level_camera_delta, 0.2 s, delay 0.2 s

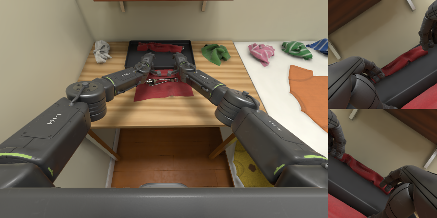R 60 535 649, -21 82 54, -1 -55 84, 56, tips 12 4 105, 18 73 106, 3 73 105, -11 73 102, -23 75 92. L -60 535 647, 20 82 54, 1 55 -84, 56, tips 12 -5 104, 18 -73 105, 3 -73 105, -11 -73 103, -23 -75 92. Base. Head 0 57. Camera 1436, 0 84 54, 100 0 0

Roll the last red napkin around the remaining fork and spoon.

R500490499499500500499t500500500i500500500m500500500r500499500l500500500 L500489499500500500499t500500500i500500500m500500500r500501500l500500500 B500500500
